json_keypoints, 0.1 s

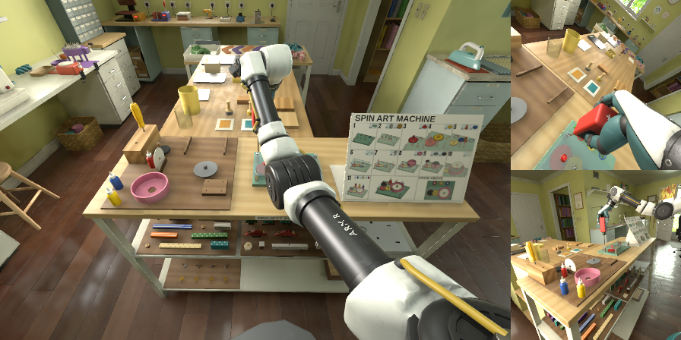R 701 -312 241, 0 5 -100, 97 -24 -1, 36, tips 14 21 124, 23 71 125, 6 72 125, -11 43 56, -22 42 51. Base. Head -23 42. Camera 78 -36 617, 67 -29 -69, -39 -92 0
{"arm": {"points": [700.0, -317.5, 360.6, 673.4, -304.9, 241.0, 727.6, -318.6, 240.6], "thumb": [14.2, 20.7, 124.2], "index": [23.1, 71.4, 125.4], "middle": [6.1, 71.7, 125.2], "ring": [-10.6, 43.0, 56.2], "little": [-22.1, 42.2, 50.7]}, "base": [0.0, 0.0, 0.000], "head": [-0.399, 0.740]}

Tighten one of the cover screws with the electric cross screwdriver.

{"arm": {"points": [700.6, -318.7, 356.5, 681.2, -307.0, 236.9, 721.1, -317.0, 236.5], "thumb": [16.9, 54.8, 113.1], "index": [21.6, 52.9, 120.4], "middle": [5.3, 55.9, 120.0], "ring": [-10.8, 43.3, 56.1], "little": [-21.7, 42.3, 50.7]}}
